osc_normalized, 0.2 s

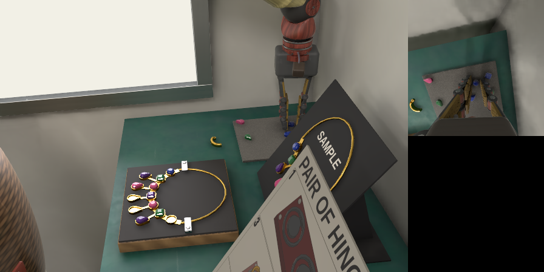R 583 568 27, 0 0 -100, 98 20 0, 22. Camera 660 -314 567, -27 79 -55, 96 29 -6

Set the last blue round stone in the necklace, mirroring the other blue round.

[0.000, -0.001, -0.007, -0.004, 0.004, 0.000, 0.83]
